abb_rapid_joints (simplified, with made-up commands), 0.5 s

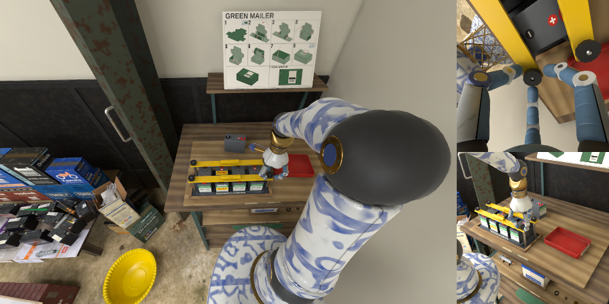R joints 9 5 3 124 -1 52 54, 396 -37 992, -1 -1 -100, 52 -86 0, 35, tips 0 -25 147, 22 13 146, -22 13 146. Torso joints 526. Base. Camera 19 148 1549, 67 -2 -74, -4 -100 0
MoveAbsJ [8.5,4.9,2.7,124.0,-0.8,51.6,53.5], v10, fine, tool0;
g_MoveTo 34.7;
Set_thumb [0.0,-25.1,146.6];
Set_index [22.0,12.6,146.1];
Set_middle [-22.2,12.7,146.5];
Set_torso [525.8];
Set_base [0.0,0.0,0.0];

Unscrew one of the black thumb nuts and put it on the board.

MoveAbsJ [4.7,4.8,-1.3,124.1,-0.3,51.5,115.6], v40, fine, tool0;
g_MoveTo 34.5;
Set_thumb [0.0,-25.2,146.6];
Set_index [21.7,12.4,146.1];
Set_middle [-22.4,12.7,146.4];
Set_base [-0.1,0.1,0.0];
